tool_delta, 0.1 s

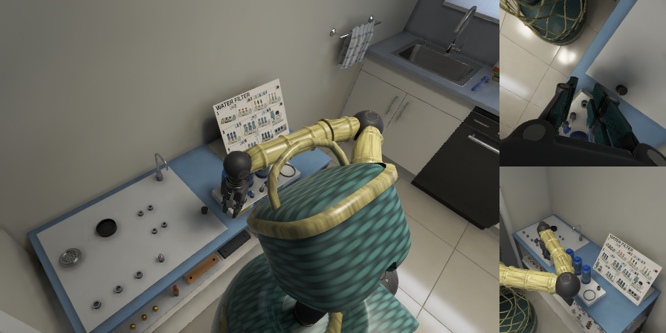R 35 848 571, 0 100 1, -88 0 47, 28. Camera 986, 8 73 67, 99 -11 0

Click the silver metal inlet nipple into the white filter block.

R547519502500500485503
